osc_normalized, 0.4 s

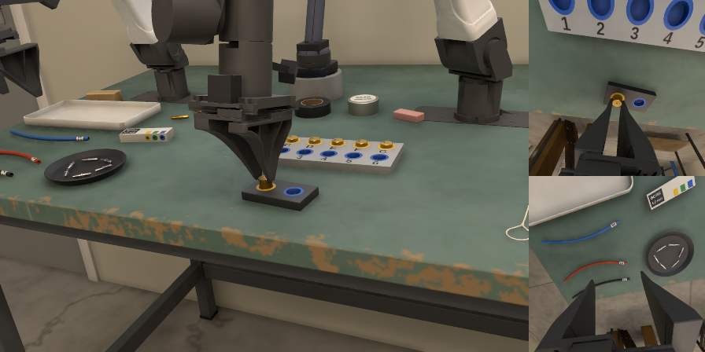R 399 -297 915, -4 -1 -100, -3 100 -1, 75. L 395 123 831, 24 0 -97, -1 100 0, 15. Camera 874 436 1077, -76 -50 -40, -51 86 -11

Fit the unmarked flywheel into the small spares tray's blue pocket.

[0.000, 0.000, 0.000, 0.000, 0.000, 0.000, -1.00, 0.036, 0.127, 0.088, -0.028, 0.248, 0.011, 0.67]
